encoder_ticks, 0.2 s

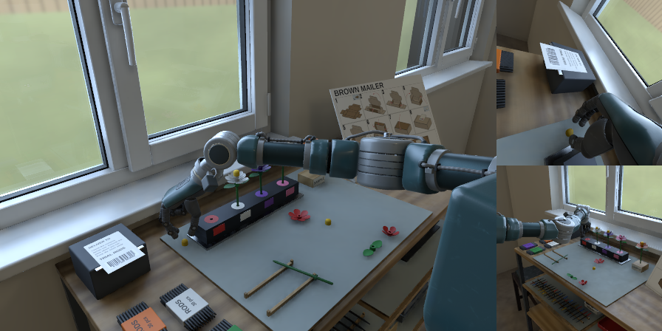R joints 76 -4 -77 50 78 -55 -12, 640 215 847, 0 -1 -100, 47 88 -1, 21, tips 15 29 125, 23 64 126, 6 65 125, -10 40 66, -22 39 59. Torso joints 619. Base. Camera -43 375 1329, 82 -40 -42, -45 -89 -3
2915,2006,1169,2620,2930,1420,1912,21,15,29,125,23,64,126,6,65,125,-10,40,66,-22,39,59,619,0,0,2048

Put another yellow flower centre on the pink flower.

2920,2007,1130,2610,2962,1449,1906,21,15,29,125,24,65,126,6,64,126,-10,40,66,-21,39,59,619,0,0,2048
